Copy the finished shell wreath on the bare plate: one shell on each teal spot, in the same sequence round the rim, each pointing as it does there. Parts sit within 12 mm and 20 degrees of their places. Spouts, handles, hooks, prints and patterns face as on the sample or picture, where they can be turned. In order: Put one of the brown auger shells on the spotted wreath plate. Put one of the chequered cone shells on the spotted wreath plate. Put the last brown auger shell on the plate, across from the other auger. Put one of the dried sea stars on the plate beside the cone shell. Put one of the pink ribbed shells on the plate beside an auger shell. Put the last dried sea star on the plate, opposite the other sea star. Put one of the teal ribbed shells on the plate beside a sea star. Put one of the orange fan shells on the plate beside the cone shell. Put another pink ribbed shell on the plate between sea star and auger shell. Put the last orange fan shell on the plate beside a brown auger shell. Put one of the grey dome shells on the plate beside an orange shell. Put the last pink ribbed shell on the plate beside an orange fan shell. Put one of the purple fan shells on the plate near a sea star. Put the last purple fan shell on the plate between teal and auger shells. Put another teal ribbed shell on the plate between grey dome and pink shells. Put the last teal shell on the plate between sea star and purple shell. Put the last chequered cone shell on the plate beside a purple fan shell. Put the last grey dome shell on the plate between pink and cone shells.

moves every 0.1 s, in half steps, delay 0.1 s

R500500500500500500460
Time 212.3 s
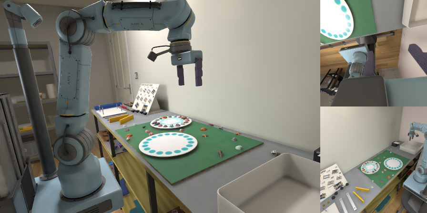C511 R518512393501600501549500413072e437460403

R503508503500498500460
R509522509500494500460
R519550517500488500462
R530580526500480500500
R537600534500474500500
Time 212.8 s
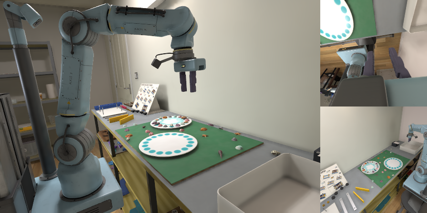C511 R521519396501600501554500416025e439461403

R543606541500470500500
R544606544500470500500
R547608543500470500500
R545606542500470500500
R545604542500468500500
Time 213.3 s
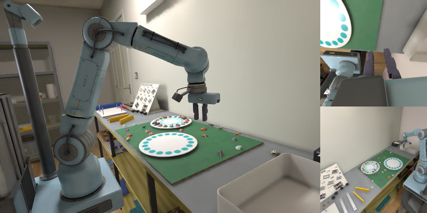C511 R533548407500600501575500434022e455466405

R547600543501468498500
R548592541501468498500
R548582541501470498500
R548572541498470499500
R546560540498470499500
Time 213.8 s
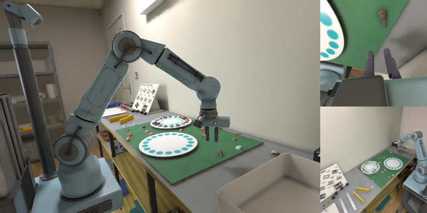C511 R545573418500600501591500458022e475477408

R545550537500472500500
R537538530501476498500
R527530523501484498500
R514520513500490500500
R507514505
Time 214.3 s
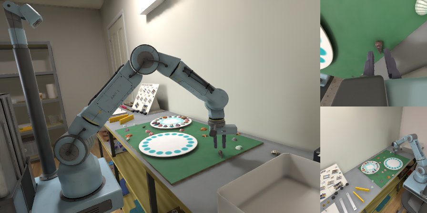C511 R555585426500600500598500479022e488488411

R502508501
hold
hold
R500502500
R499518497500504500500
R500534496500506500500
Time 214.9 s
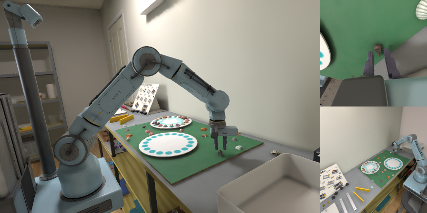C511 R555586427500600500598500480022e489490412

R499532497
R498520499
R500510500
hold
hold
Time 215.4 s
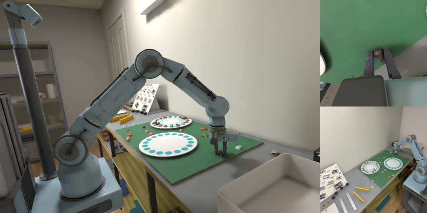C511 R555592426500600500597500477022e491492412

R500502500
R500498500500500500490
R500498500500500500487
hold
hold
hold
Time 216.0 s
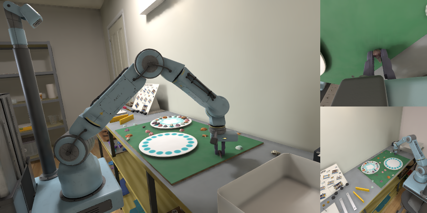C511 R555592426500600500597500477015e491492412

hold
R498484499
R495466502500502500500
R477454507500508500500
R454454515500516500500
R425462526500524500500
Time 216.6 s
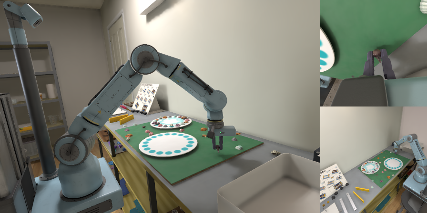C511 R552584427500600500596500473015e488488412

R405476532500532500500
R390484537499536502500
R387490538499538502500
R387496538500538500500
R386500539500538500500
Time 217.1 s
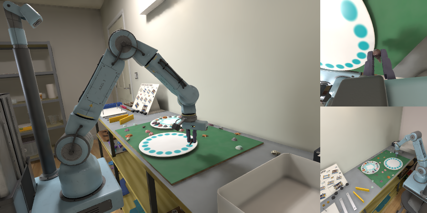C511 R524579436501600500583500444015e469474418

R387502538500538500500
R387504538499538502500
R388508536499538502500
R392512536500538500500
R407520531500532500500
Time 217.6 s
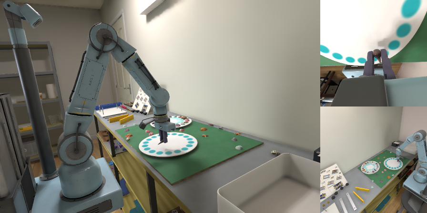C511 R494580446501600500558500419015e450466422

R426528524500526500500
R454532515499516502500
R477526507500508500500
R492518503
R497510501
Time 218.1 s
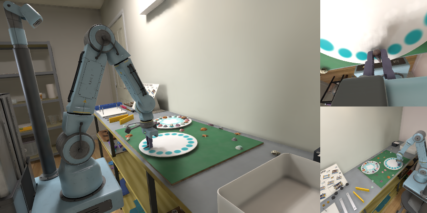C511 R479587450501600500543500410015e445465428

R500506500
hold
hold
R503500499500500500510
R501500498500500500506
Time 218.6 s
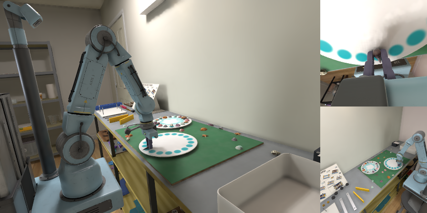C511 R479588451501600500543500410016e446466428

R500500500
hold
hold
hold
R500484500
R496468505500496500500
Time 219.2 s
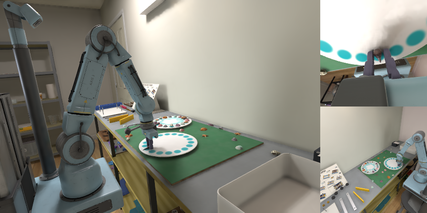C511 R480588450501600500543500410021e447466428

R483466514500486500500
R469474530499472502504
R452480549499454502500
R438488562502440501500
R427494571502432501500
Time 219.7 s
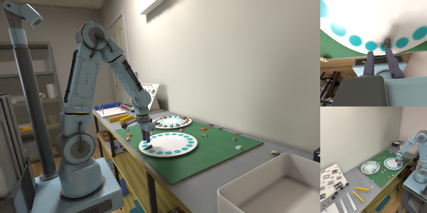C511 R473581457500600500561500421026e439463425

R427496571500432500500
R429500571500430500500
R430504570502430501500
R433510569502432501500
R439516563500438500500
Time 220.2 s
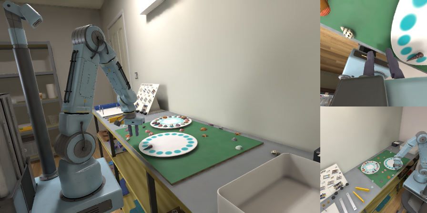C511 R453580476500600500597500474026e435463431

R455522548500452500500
R469522530502468501500
R485518515502484501500
R495512507
R499506502500500500500
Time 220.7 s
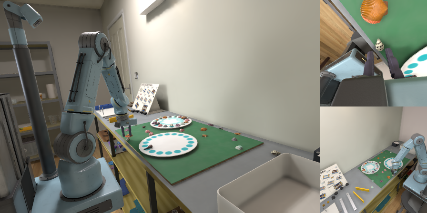C511 R442585487500600501599500514025e436467441

hold
hold
hold
R503516499
R505530498500498500500
